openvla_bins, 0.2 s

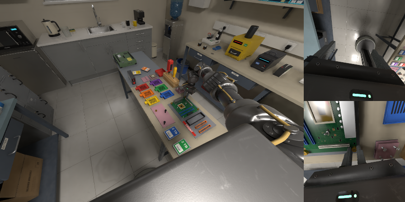R 304 -45 907, 0 64 77, -61 -61 51, 15. L -549 52 304, 0 64 77, 92 -30 25, 110. Base. Camera 704, 0 -64 -77

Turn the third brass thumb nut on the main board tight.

129 128 128 128 81 72 69 128 128 128 128 128 128 255 128 128 128
